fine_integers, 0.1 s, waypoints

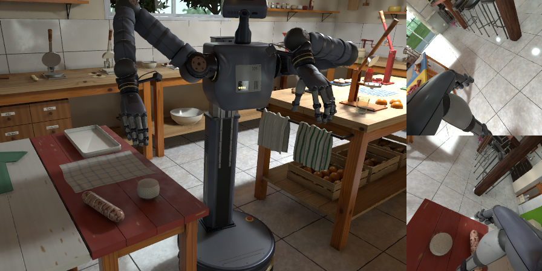R 333 -511 221, 0 0 -100, 100 0 0, 96, tips 15 -12 123, 21 106 124, 4 106 125, -13 107 122, -28 104 102. L 588 -77 328, 0 0 -100, -100 0 0, 96, tips 15 12 123, 21 -106 124, 4 -106 125, -13 -107 122, -28 -104 102. Base. Camera 1299 -704 588, -86 37 -35, 38 92 2
33250,-51107,22097,22208,22212,13,9600,1492,-1203,12306,2112,10564,12424,394,10632,12533,-1255,10668,12163,-2816,10435,10223,58826,-7721,32823,-22212,22196,-32,9600,1504,1197,12309,2111,-10565,12424,395,-10619,12530,-1256,-10691,12154,-2817,-10438,10222,0,0,0

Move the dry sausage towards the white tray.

33345,-51138,22042,22218,22222,-4,9600,1492,-1200,12307,2112,10562,12425,393,10631,12533,-1256,10665,12164,-2816,10434,10224,58936,-7659,32731,-22219,22206,-6,9600,1504,1197,12309,2112,-10565,12424,395,-10619,12530,-1256,-10691,12154,-2816,-10438,10222,84,0,-125
